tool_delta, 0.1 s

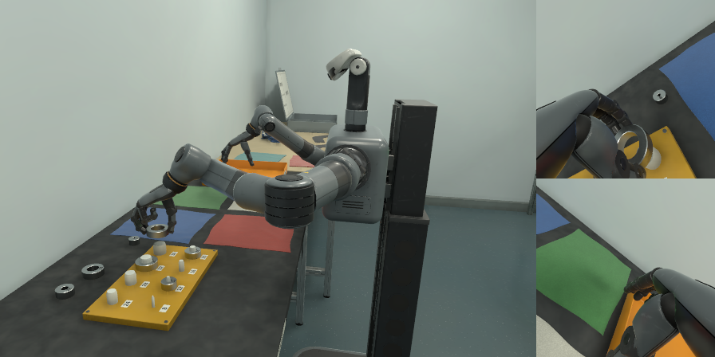R -119 397 1598, 0 100 0, -98 0 18, 96, tips 17 -13 122, 29 106 123, 6 107 125, -18 107 121. L -295 432 991, -1 100 0, 100 1 -4, 52, tips 17 -8 124, 26 -76 125, 6 -76 125, -14 -43 56. Base. Camera 523, 0 28 96, 100 -2 0

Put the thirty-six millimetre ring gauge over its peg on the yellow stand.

R500500500500500500500 L500502508499501500485t502474497i499513498m500513497r500500500 B500500500
